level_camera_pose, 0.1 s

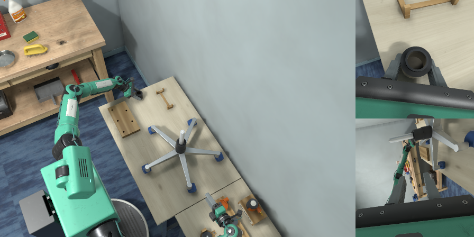R 208 1500 409, -48 26 84, 12 97 -23, 36. L -204 1781 1209, 70 72 1, 1 0 -100, 49. Base. Camera 1781, 3 87 50, 100 -4 0
R552875352452526584512597477036 L449945552570572501501500400049 B500500500

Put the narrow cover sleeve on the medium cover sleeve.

L449939552570572501501500400044
